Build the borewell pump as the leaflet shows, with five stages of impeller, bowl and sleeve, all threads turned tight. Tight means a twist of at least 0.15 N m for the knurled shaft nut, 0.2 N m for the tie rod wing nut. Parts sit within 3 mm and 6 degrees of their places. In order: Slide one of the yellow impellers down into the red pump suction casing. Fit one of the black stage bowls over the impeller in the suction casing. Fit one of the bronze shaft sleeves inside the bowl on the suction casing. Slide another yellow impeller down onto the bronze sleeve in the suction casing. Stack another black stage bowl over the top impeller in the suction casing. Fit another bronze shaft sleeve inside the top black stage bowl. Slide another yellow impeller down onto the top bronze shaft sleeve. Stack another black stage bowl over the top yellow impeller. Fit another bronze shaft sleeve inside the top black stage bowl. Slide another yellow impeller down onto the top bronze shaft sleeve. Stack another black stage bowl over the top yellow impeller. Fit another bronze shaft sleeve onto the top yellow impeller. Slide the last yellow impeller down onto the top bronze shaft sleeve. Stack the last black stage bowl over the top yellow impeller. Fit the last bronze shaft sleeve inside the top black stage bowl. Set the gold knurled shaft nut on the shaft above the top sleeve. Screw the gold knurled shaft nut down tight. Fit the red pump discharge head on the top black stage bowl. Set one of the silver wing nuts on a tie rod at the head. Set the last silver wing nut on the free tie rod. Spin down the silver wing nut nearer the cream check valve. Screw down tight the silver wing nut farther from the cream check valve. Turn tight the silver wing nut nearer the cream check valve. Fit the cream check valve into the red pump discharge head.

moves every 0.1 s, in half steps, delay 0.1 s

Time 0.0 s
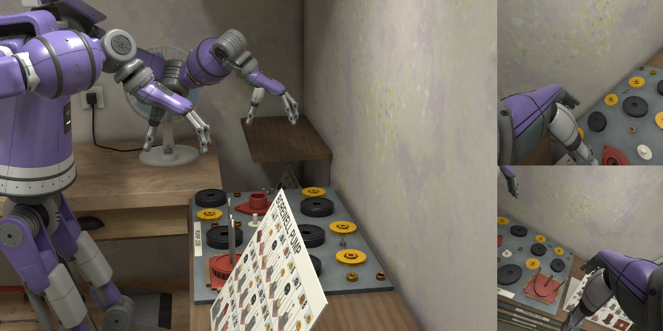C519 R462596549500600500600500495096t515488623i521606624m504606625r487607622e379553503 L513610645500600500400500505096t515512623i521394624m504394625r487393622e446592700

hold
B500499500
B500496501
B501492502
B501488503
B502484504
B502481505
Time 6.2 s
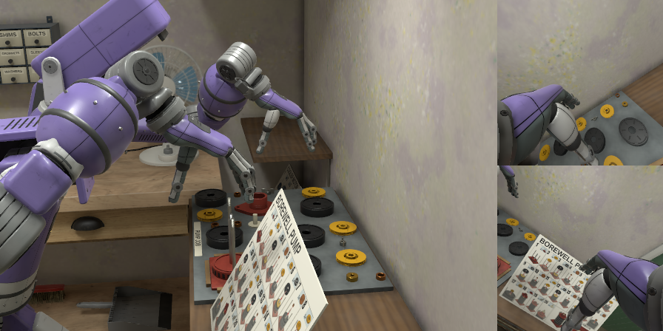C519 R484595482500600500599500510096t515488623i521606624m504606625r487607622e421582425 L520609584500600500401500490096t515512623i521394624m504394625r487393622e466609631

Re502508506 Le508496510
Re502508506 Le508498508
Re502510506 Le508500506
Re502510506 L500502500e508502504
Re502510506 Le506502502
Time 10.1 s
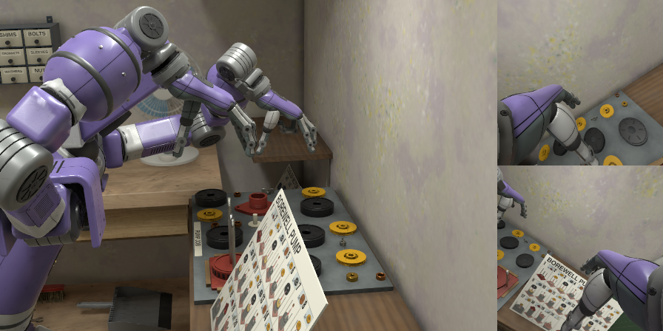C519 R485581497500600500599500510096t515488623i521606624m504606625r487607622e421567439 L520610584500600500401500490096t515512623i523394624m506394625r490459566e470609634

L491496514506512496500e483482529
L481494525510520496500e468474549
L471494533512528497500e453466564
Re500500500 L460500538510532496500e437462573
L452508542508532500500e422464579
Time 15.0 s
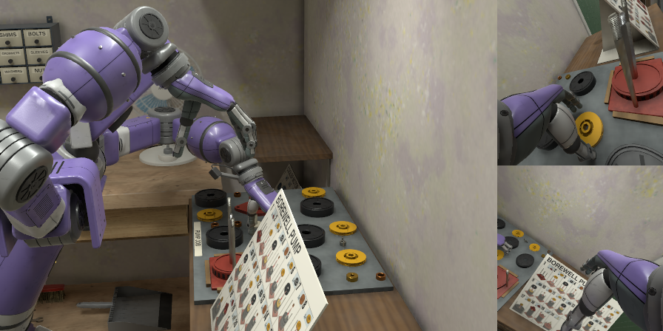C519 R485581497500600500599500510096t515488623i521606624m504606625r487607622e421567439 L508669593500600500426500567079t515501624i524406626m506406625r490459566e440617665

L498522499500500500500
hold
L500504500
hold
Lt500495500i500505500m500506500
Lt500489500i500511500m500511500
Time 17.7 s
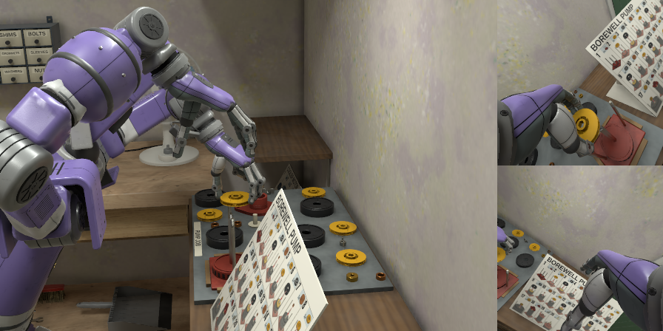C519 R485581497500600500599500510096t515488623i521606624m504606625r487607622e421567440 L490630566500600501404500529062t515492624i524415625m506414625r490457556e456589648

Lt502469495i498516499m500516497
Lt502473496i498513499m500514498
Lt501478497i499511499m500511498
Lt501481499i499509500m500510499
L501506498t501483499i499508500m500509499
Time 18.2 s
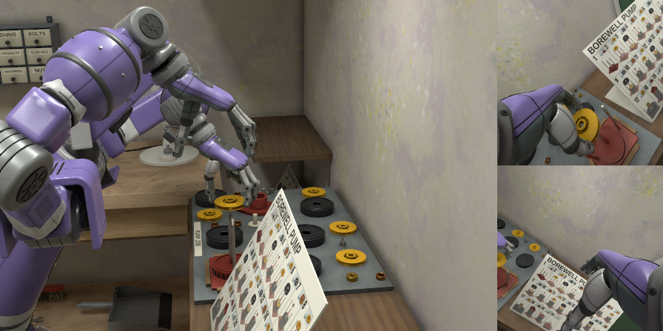C519 R485581497500600500599500510096t515488623i521606624m504606625r487607622e421567440 L488631562501600500403501524063t515492624i524415625m506414625r490457556e458587644

L501516498500498500500t501483499m500508499
L500526500t501477498i499510500m500511499
L500530500t502468495i498515499m500515497
L500528500t503465494i498517499m500517497
L500526500t503464493i498518498m500518496
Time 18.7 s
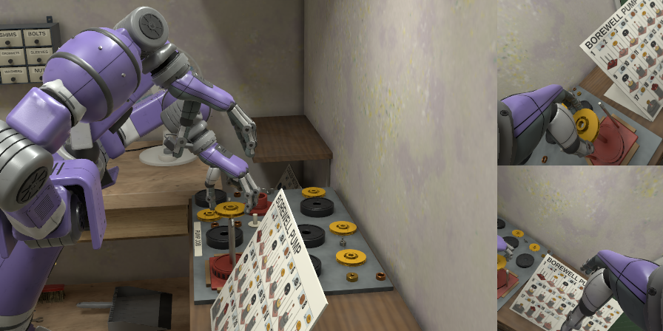C519 R485581497500600500599500510096t515488623i521606624m504606625r487607622e421567440 L488636562501600500403501523063t515492624i524414626m506414625r490457556e459590644

L500526500t502465493
L498522499t502467494i499517498m500517496
L500516500t501483499i499508500m500509499
Lt500499500i500499500m500500501
Lt500501500m500499500
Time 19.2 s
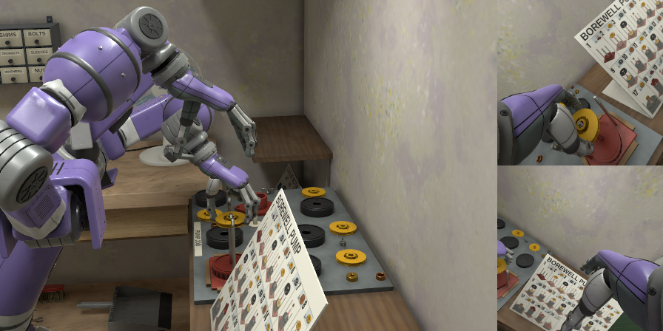C519 R485581497500600500599500510096t515488623i521606624m504606625r487607622e421567440 L488641562501600500403501523063t515492624i524415625m506415625r490457556e460593644

Lt500501500i500498500m500498500
Lt500501500i500498500m500498500
Lt500502500i500497500m500497500
Lt500504500i500496500m500496500r500501504
Lt500503500i500498500m500498500r500502506
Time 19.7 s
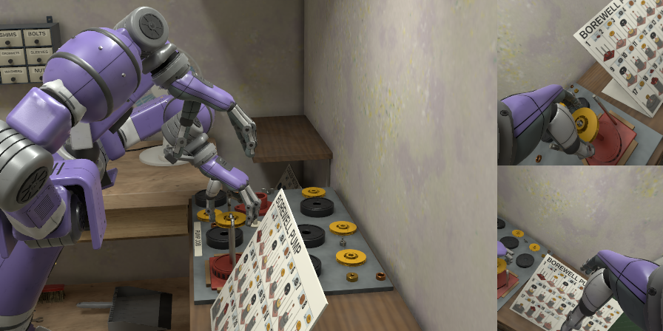C519 R485581497500600500599500510096t515488623i521606624m504606625r487607622e421567440 L488642562501600500403501523069t515495624i524411626m506411625r490457556e461593644

Lt500501500r500503507
Lr500501505
L500492500r500500504
L500480500
L500476500497508501500t500494500i500505500m500506500r500500502
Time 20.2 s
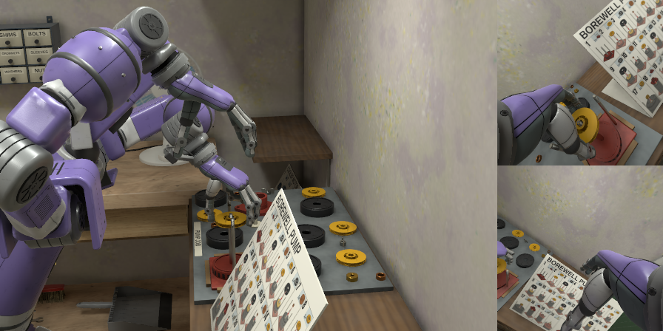C519 R485581497500600500599500510096t515488623i521606624m504606625r487607622e421567440 L488641562501600500403501523073t515498624i524409626m506409625r490460564e460593644

L500484500492522504500t500489500i500511500m500511500e480504525
L501494503492532506500t500488500i500511500m500512500
L501498503491534508500t500489500i500511500m500512500
L499500502489534507500t500498500i500501500m500502500
L502500501489534507500t501487498i499507499m500506498r500500498
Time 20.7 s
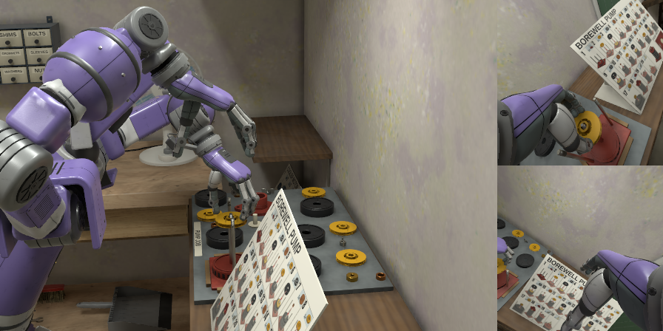C519 R485581497500600500599500510096t515488623i521606624m504606625r487607622e421567440 L488638562496600495410499543048t515485624i524421626m506422625r490460566e456595650

L502500501489536507500t500498500i500504500m500503500r500501500
L502498501489534507500t500497500i500504500
L501498503489534507500t500491498i500506499m500505499r500500499
L501498503489534507500t499500500i499500500m500499500r500499500
L500500500491534508500i500499500m500499500
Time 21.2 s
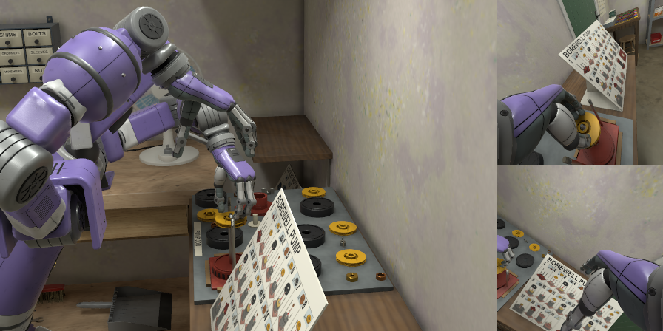C519 R485581497500600500599500510096t515488623i521606624m504606625r487607622e421567440 L488637562486598488428499570035t515478624i524428625m506428625r490460566e453603655

L500500500491534508500r500500501e505514497
L502500501489536507500
L502500501489536507500t500501500
L502502501491534508500
L503500499492534506500
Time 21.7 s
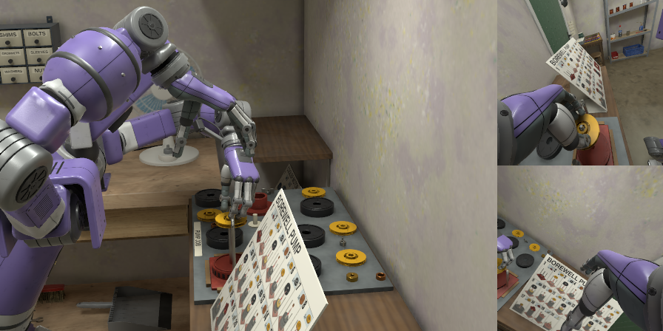C519 R485581497500600500599500510096t515488623i521606624m504606625r487607622e421567439 L488637562475596485455502589037t514479624i524427625m506427625r490460566e455609655

L501498498490534505500
L500500500492530506500
L500500500494522506500
L500500500497510503500
hold
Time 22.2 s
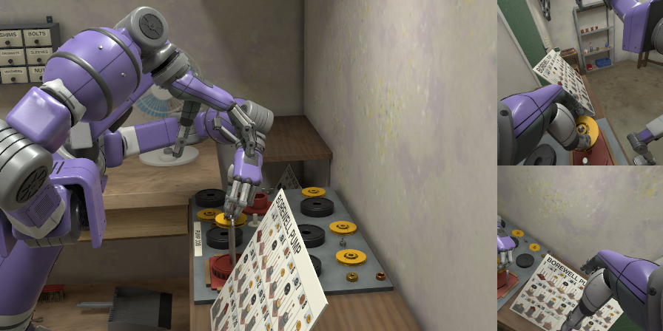C519 R485581497500600500599500510096t515488623i521606624m504606625r487607622e421567439 L488637562465593486481508598037t514479624i524427625m506427625r490460566e459614650

hold
L500510500
L500522500501498498500
L500536500
L499550502m500499501e494516506
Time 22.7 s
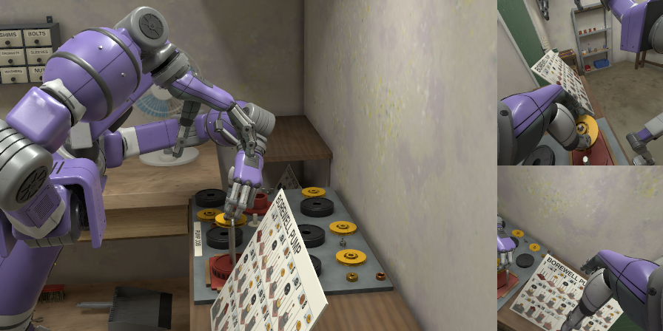C519 R485581497500600500599500510096t515488623i521606624m504606625r487607622e421567439 L488638562466593486482508598037t515480624i524427625m506427624r490460566e459615650

L499566502
L499574502m500498501
L499576502t498496500i500502500m499501501r500500499
L497578501t499491499i500504499m499503500r500500497
L497580501t499489498i499505499m499504500
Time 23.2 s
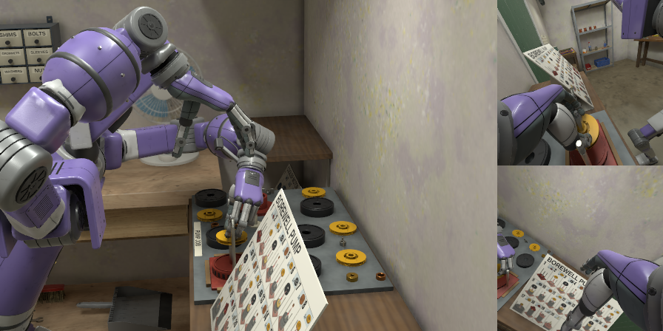C519 R484581497500600500599500510096t515488623i521606624m504606625r487607622e421567440 L488650562467593485481509598037t517479624i524427625m507427624r490460566e458620651

L497574501t499492499r500500497
L497568501t498499500i500500501r500500497e493524502
L497556501t497504502i500498501m500499502
L497540501t497507502i501497501m500498502r500500497
L497526501t496508502r500499499
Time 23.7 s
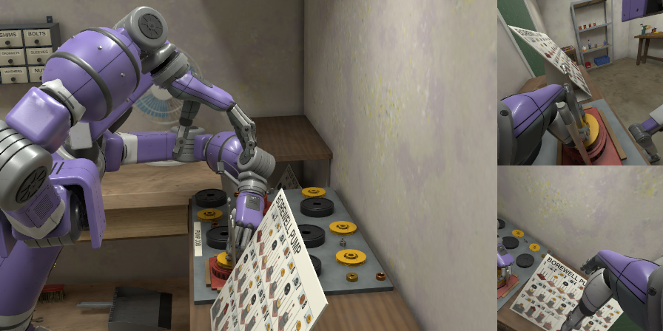C519 R484581497500600500599500510096t515488623i521606624m504606625r487607622e421567440 L488664562467593485481509598022t519468622i523431625m506431623r490460561e457627651

Lr500499500
Lt496509502i500499500m500497503r500500502
Li500499500m500496503r500500502
L497514501t496510502i500498500m500495503r500500502
L497502503t496512502i500497500m500493503r500500503
L497490501t496513502i500496500m500492503r500501504
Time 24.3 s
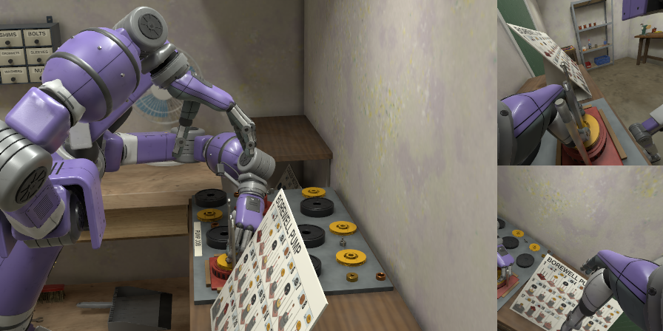C519 R484581497500600500599500510096t515488623i521606624m504606625r487607622e421567440 L488664562467593485481509598026t518471623i524427625m507431623r490459562e457627651

L497480501t497511501
L498470499
L500462500t500504500r500500501
L500440500e507468498
L500420500e506456500
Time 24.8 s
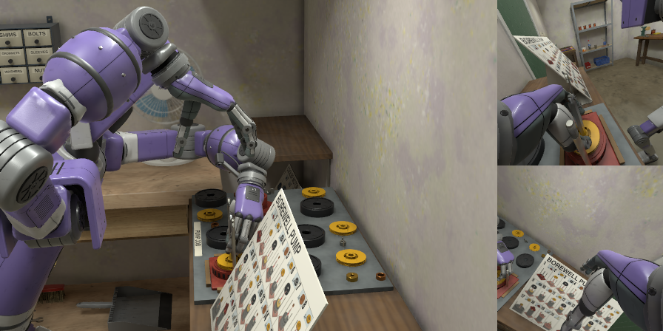C519 R485581497500600500599500510096t515488623i521606624m504606625r487607622e421567440 L488656562466593486481508598044t514483624i524424626m507424626r490460566e457624651

L500406500
L502402501t501503501i500497500m500497500
L515406500500502500500t500508500i500492500m500492500
L532422499503504497500t500512500i500487500m500487500
L561458500504506493500t500515500i500484500m500484500e532464458
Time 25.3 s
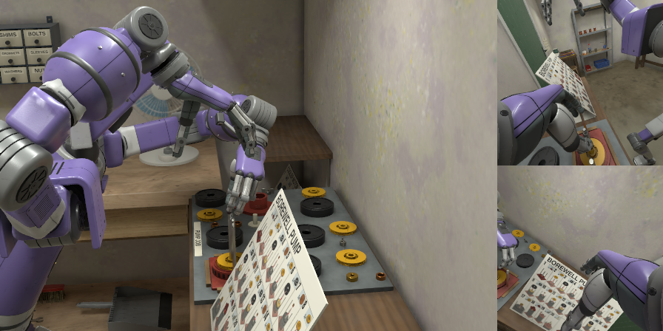C519 R485581497500600500599500510096t515488623i521606624m504606625r487607622e421567440 L490632563467593486482508598056t515489625i524419626m507418626r490460566e460613649

L582498500505508491500t500517500i500483500m500483500
L584534501506510489500t500516498i500487499m500483499
L580558500506510489500
L575568501506510489500i500494499
L573572502506510489500
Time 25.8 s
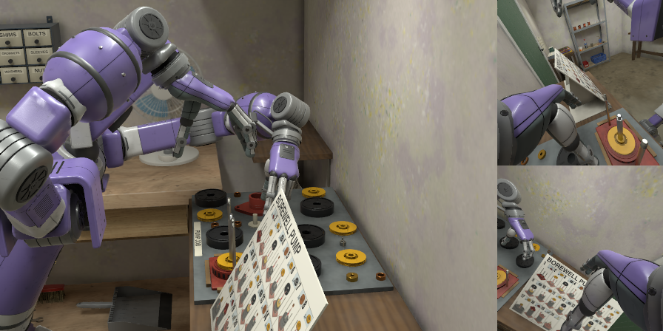C519 R485581497500600500599500510096t515488623i521606624m504606625r487607622e421567439 L511636563473596493491505599096t515511623i524398625m507395625r490460566e469610637

L571572501506508489500
L569570501506508489500e524510445
L563572501505508491500
L550568501505506491500
L529558501
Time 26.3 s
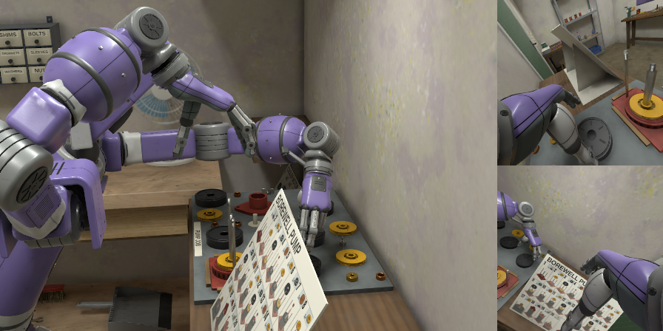C519 R485581497500600500599500510096t515488623i521606624m504606625r487607622e421567440 L529656563481598499499501600096t515512623i524394624m507394625r490460566e476616621

L512540502
L504520501
hold
hold
hold
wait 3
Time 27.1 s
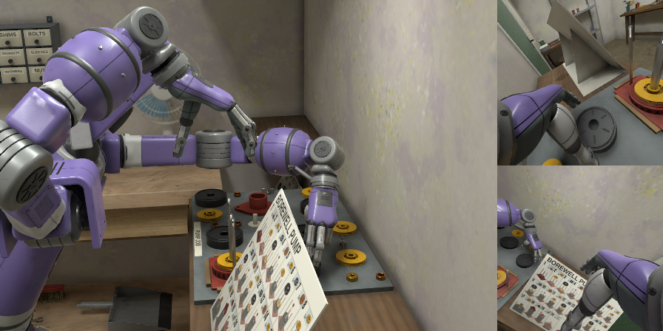C519 R485581497500600500599500510096t515488623i521606624m504606625r487607622e421567440 L532663564483598500500500600096t515512623i524394624m507394625r490460566e477619617

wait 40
L499510497
L499522496500502500500
L499530497
L501530498
L500528500
L500522500
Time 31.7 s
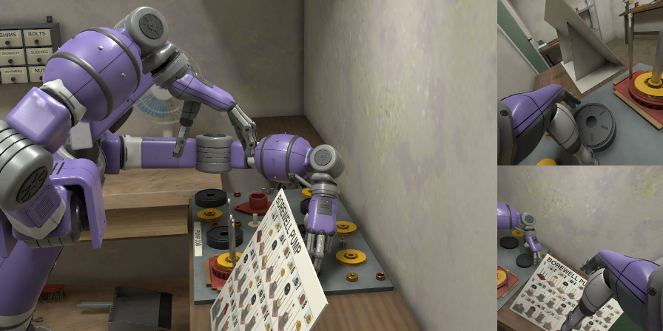C519 R485581497500600500599500510096t515488623i521606624m504606625r487607622e421567440 L532668563483598500501500600096t515512623i524394624m507394625r490460566e477622616

L500512500
hold
hold
Lt500492501i500506501m499504500
Lt500486501i500512501m499509500
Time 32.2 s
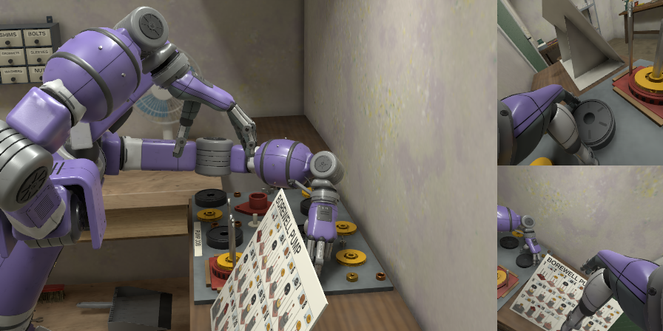C519 R485581497500600500599500510096t515488623i521606624m504606625r487607622e421567440 L532671563483598500501500600096t515512623i524394624m507394625r490460566e477624616

Lt500485501i500515501m500513500
Lt500492500i500511500m500513500
Lt501494501i499503501m500500501
Lt501488502i499506502m500499501r500500498
Lt501481501i499510502m500502500r500500497
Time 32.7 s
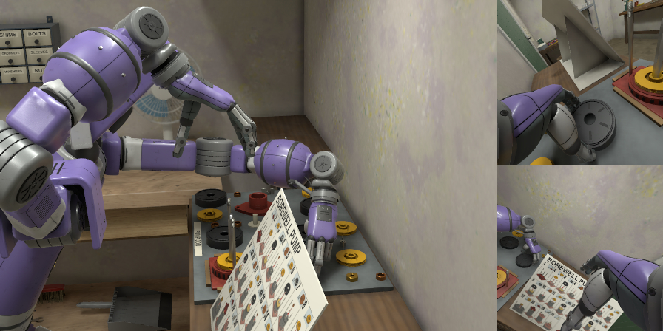C519 R485581497500600500599500510096t515488623i521606624m504606625r487607622e421567440 L532671563483598501501500600083t515501624i524401625m506406626r490460566e477624616

Li499512502
L500498500t501482500i499515502m500506500r500500497
L500484500i499516502r500500497
L498466499t502482500
L490440499498498499500m500504500r500500497
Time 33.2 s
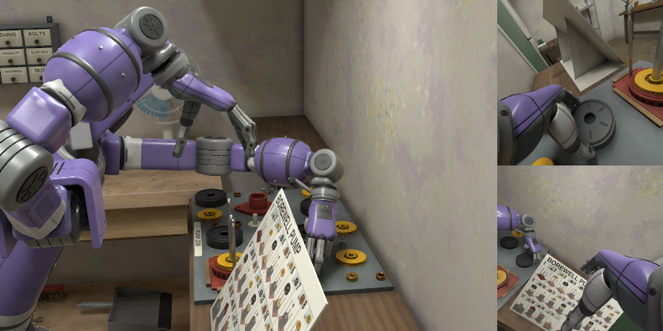C519 R485581497500600500599500510096t515488623i521606624m504606625r487607622e421567440 L532669563483598501501500600080t514499624i524401625m506408626r490460561e477623616

L477420501500496500500e492462539
L459414504500494500500r500499497e484456558
L445416502499492502500
L437416501499490502500
L435416500499490502500r500499499
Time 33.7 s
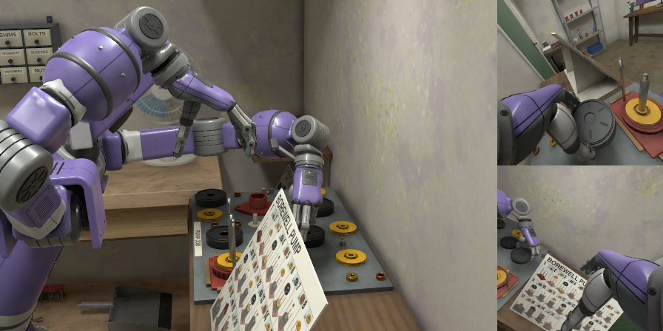C519 R485581497500600500599500510096t515488623i521606624m504606625r487607622e421567440 L522648563483599499495500600080t515499624i524401625m506408626r490459557e474614627

L432420502500490500500
L426428502499488502500e470468549
L418448501499486502500i498515501r500499499e465472552
L416466501499488502500e464480549
L432484502497492501500e468490540
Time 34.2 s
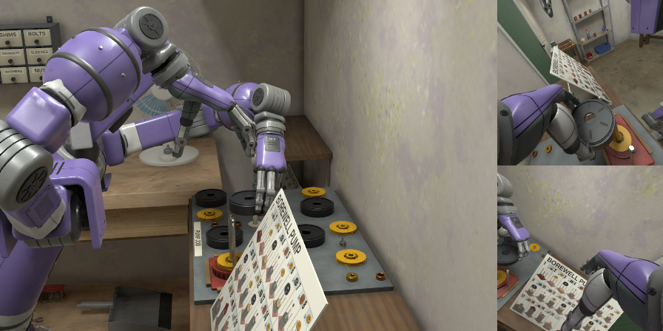C519 R485581497500600500599500510096t515488623i521606624m504606625r487607622e421567440 L501630564483599498484499599080t515499624i524402625m506408626r490458556e465606642

L456496501497494501500e480496525
L479502500e489502513
L494500500e500502500
hold
hold
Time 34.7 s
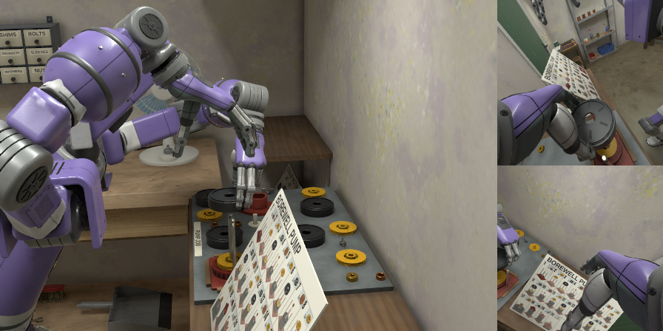C519 R485581497500600500599500510096t515488623i521606624m504606625r487607622e421567440 L493629564483598496480500598080t515499624i524402625m506408626r490457556e460605648

hold
hold
L502516501
L502536501
L502560501
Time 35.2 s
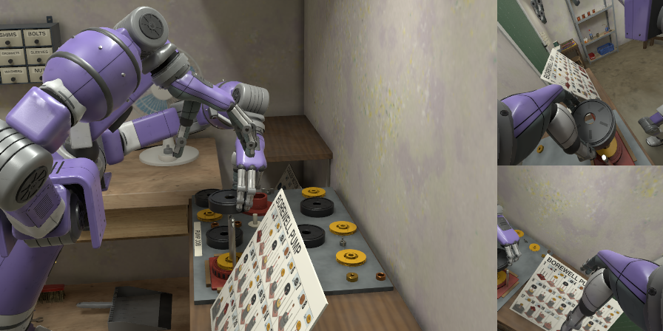C519 R485581497500600500599500510096t515488623i521606624m504606625r487607622e421567439 L493631564483598496481500598080t515499624i524402625m506408626r490457556e460606648

L502576501
L502586501e493536510
L500586500
L500580500
L498574499
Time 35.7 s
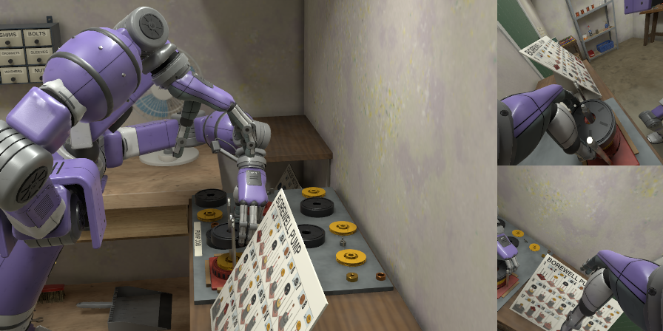C519 R485581497500600500599500510096t515488623i521606624m504606625r487607622e421567439 L493653564483598496481500598080t515499624i524402625m506408626r490457556e459615650

L498556499
L500538500
L499526502
L500518500
L500508500
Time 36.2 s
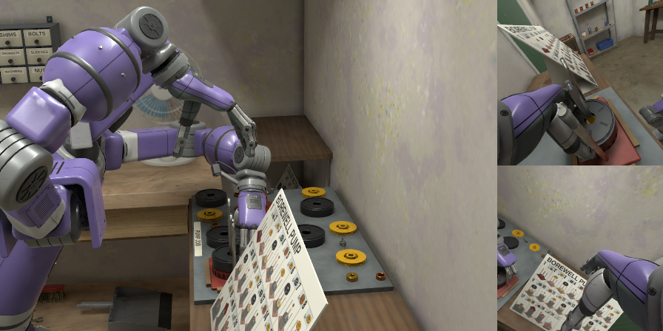C519 R485581497500600500599500510096t515488623i521606624m504606625r487607622e421567439 L493665564483598496481501598080t515499624i524402625m506408626r490457556e458622651

L500504500t501486501i499511502m500502500
Lt500495501i500504501m500501500
Lt499500500i500499500m500499500
Lt500501500i500499500m500498500
Lt500501500i500498500m500497500
Lt500502500i500498500m500497500
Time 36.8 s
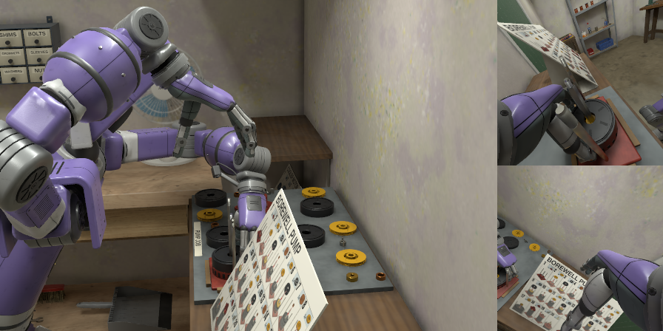C519 R485581497500600500599500510096t515488623i521606624m504606625r487607622e421567439 L493665564483598496481500598083t515501624i524400625m506407626r490457556e458623650

Lt500506500i500496500m500493500r500501502
Lt500510499i500496500m500489500r500501505
Li500497500r500502506
Lr500502506
Lr500501505
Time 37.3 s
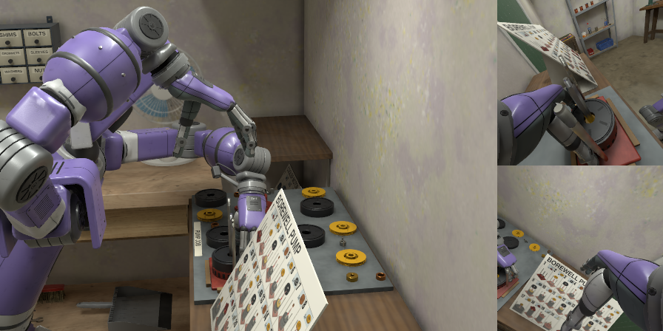C519 R485581497500600500599500510096t515488623i521606624m504606625r487607622e421567439 L493666564483598496481501598096t514511623i524395624m506395626r490459560e458623650

hold
Lr500500502
hold
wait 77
L500484500
L500462500e504474499
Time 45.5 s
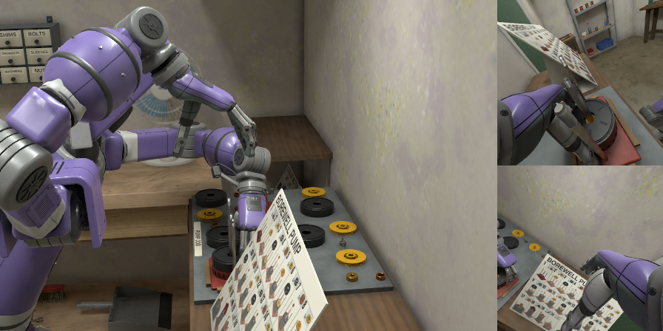C519 R485581497500600500599500510096t515488623i521606624m504606625r487607622e421567439 L493665564483598496481501598096t515512623i524394624m506394626r490460566e458623650

L500434500
L500410500
L500398500
L499394502t500493501i500507501m500502499e507446492
L500398515t500487501i500512501m500508499
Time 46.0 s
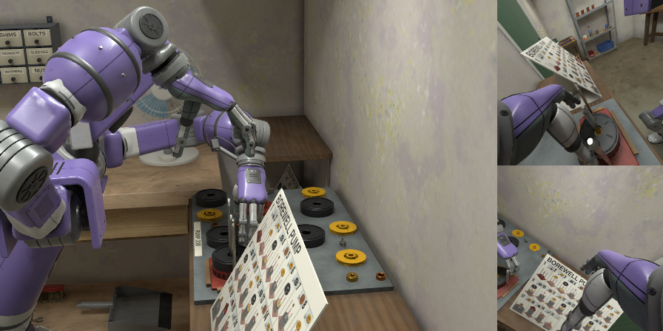C519 R485581497500600500599500510096t515488623i521606624m504606625r487607622e421567440 L493646564483598496481501598096t515512623i524394624m506394626r490460566e459614650

L498408533501500498500t500485501i500515501m500511500
L497446564502500494500t500487500i500513500m500513500
L495484591502500492500t500487500i500512500m500513500
L492514600502498492500t500486500i500512500m500512500e436510557
L492534600502498492500t500486500i500512500m500512500
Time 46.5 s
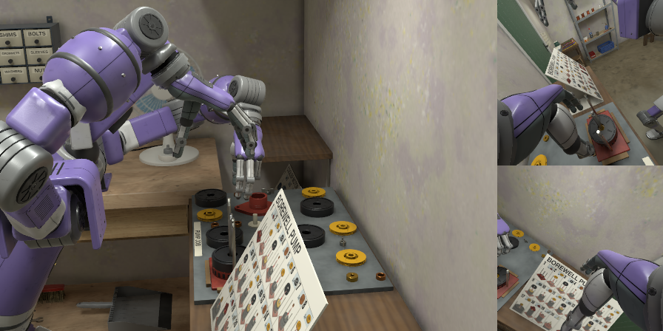C519 R485581497500600500599500510096t515488623i521606624m504606625r487607622e421567440 L493628577487599497481500598066t515493624i524414625m506410625r490460566e453607655

L493548594502500494500t500489500i500512500m500512500
L495558589502500494500t500492500i500505500m500512500
L494562586502500492500t500498500i500505500m500505500
L494562586504500493500t500498500i500502500m500505500
L493562588504500495500t501499500i500503500m500501500e440512525
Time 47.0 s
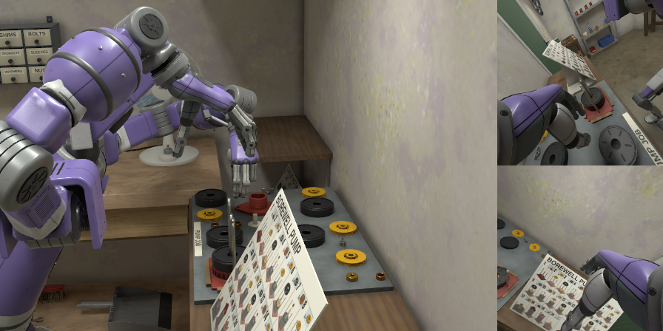C519 R485581497500600500599500510096t515488623i521606624m504606625r487607622e421567440 L491641602494600498480501598034t515477624i524428625m506427625r490460566e435613668

L494562586502500494500t501492498i499505499m500504499r500500498e443508520
L494566580502500494500t500499500i500501500m500501500r500500501e449510515
L495568570502500494500i500499500r500500501
L498556541
L498544518
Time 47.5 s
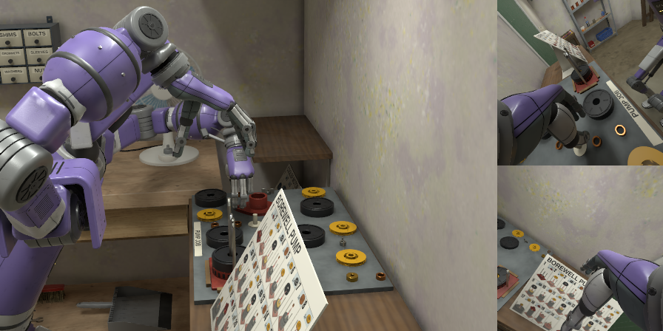C519 R485581497500600500599500510096t515488623i521606624m504606625r487607622e421567439 L490659624499600500480500598028t515474624i524432625m506430625r490460566e420617673

L501522504t500501500
hold
L501500498
hold
hold
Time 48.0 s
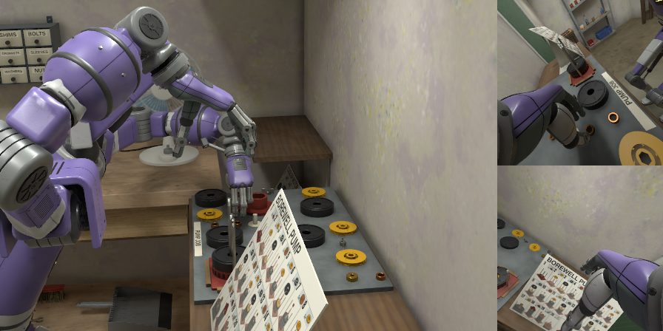C519 R485581497500600500599500510096t515488623i521606624m504606625r487607622e421567439 L490664627500600500480500598031t515476624i524431625m506430625r490460566e419618674

hold
L500508500
L500518500501500498500
L500526500
L500530500
L501528498
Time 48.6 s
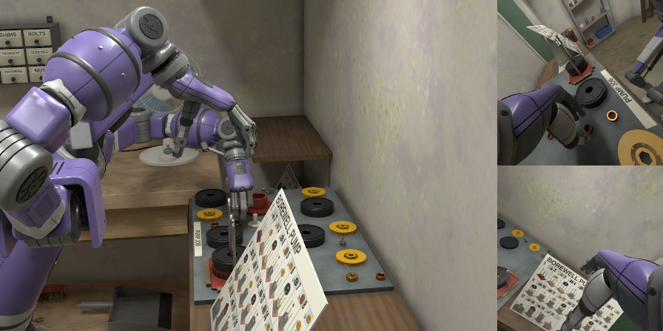C519 R485581497500600500599500510096t515488623i521606624m504606625r487607622e421567439 L490668626501600500480500598031t515476624i524431625m506430625r490460566e418619674

L501520498
L500510500
hold
hold
Lt500497500i500502500m500502500
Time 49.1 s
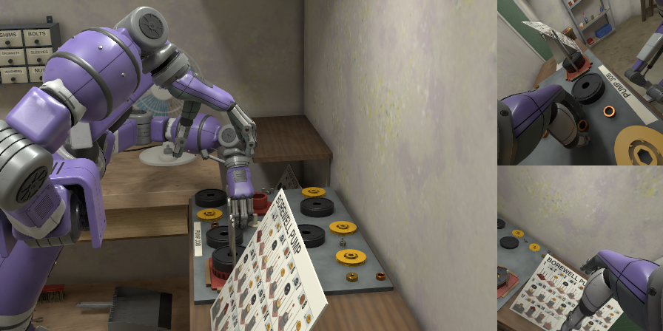C519 R485581497500600500599500510096t515488623i521606624m504606625r487607622e421567439 L490672626501600500480500598031t515476624i524431625m506430625r490460566e419620674

Lt500492500i500508500m500508500
Lt500494500i500506500m500506500
Lt501495499i500502499m500502499r500500499
Lt500499500i500502500m500501500r499500500
Lt500497500i500504500m500504500
Li500504501m500504501
